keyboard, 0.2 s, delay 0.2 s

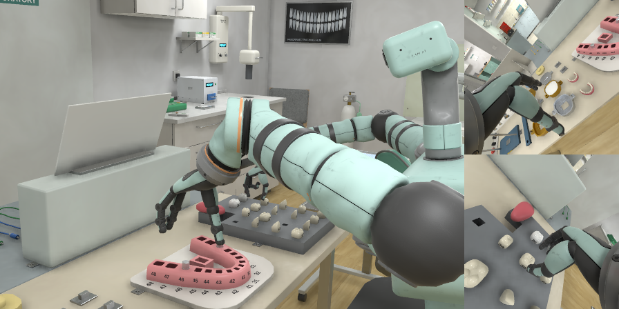R 85 472 1463, 0 100 0, -85 0 53, 24, tips 13 14 104, 13 65 105, 5 37 63. L -55 288 706, 0 100 0, 86 0 -52, 81, tips 13 10 103, 18 -89 104, 3 -90 105. Base. Camera 556, 1 23 97, 100 -2 0

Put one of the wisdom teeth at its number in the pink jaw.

R> f14
